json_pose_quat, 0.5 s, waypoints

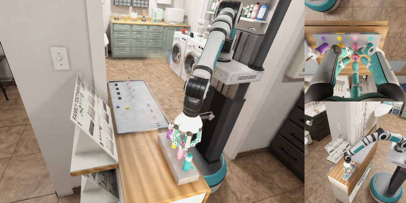R 556 444 131, 0 0 -100, 85 52 0, 31, tips 0 -24 147, 22 -7 147, 14 19 147, -14 19 147, -22 -7 146. Base. Camera 902 851 632, -35 -77 -53, -93 37 9
{"arm": {"position": [0.556, 0.444, 0.131], "rotation": [0.000, -0.490, -0.871, 0.000], "gripper": 0.031, "thumb": [0.000, -0.024, 0.147], "index": [0.022, -0.007, 0.147], "middle": [0.014, 0.019, 0.147], "ring": [-0.014, 0.019, 0.147], "little": [-0.022, -0.007, 0.146]}, "base": [0.000, 0.000, 0.000]}

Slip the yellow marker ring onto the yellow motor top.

{"arm": {"position": [0.557, 0.443, 0.145], "gripper": 0.033, "thumb": [0.000, -0.025, 0.147], "index": [0.024, -0.007, 0.147], "ring": [-0.014, 0.021, 0.147], "little": [-0.023, -0.008, 0.147]}}
